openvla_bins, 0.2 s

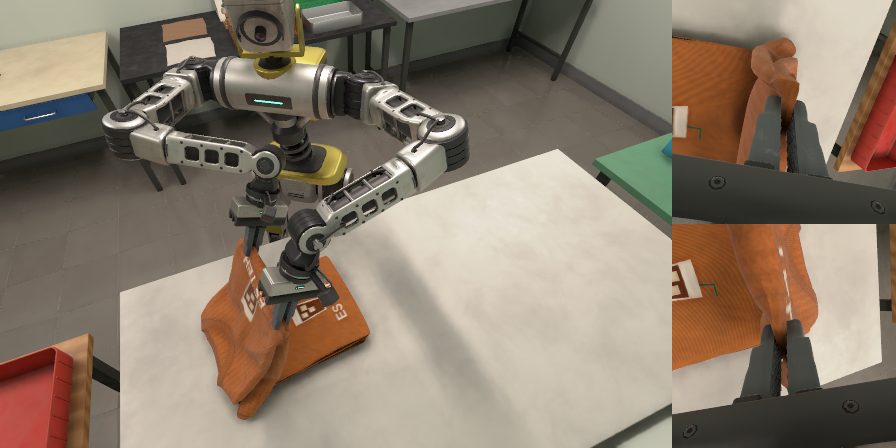R -190 58 798, -26 88 40, -81 2 -59, 7. L -107 188 688, -30 84 45, -81 2 -58, 7. Base. Camera 912, -4 -63 -78

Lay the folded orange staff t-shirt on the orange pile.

133 129 132 128 128 128 12 132 129 132 128 128 128 12 128 128 128
